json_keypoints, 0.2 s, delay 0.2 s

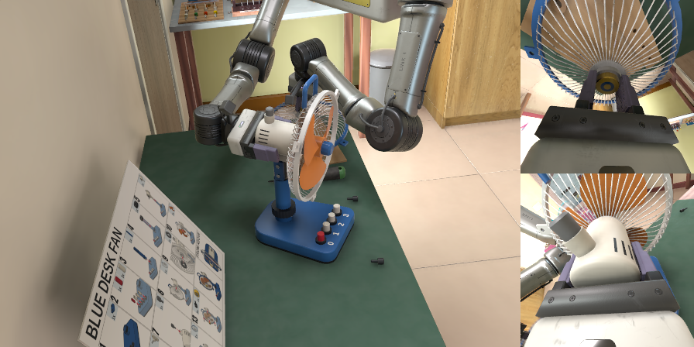R 446 216 238, -51 86 -6, 82 46 -34, 69. L 178 -46 124, -7 -18 -98, 27 -95 16, 33. Base. Camera 983 1041 812, -42 -72 -55, -83 55 -9
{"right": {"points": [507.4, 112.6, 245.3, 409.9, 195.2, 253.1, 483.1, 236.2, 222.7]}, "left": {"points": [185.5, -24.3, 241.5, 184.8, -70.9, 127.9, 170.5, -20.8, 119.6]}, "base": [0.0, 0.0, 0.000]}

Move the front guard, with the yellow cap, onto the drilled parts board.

{"right": {"points": [507.2, 112.6, 245.9, 414.0, 197.7, 251.4, 479.1, 233.9, 224.4]}, "left": {"points": [180.0, -49.3, 209.4, 187.3, -84.5, 90.0, 170.3, -18.9, 88.8]}}
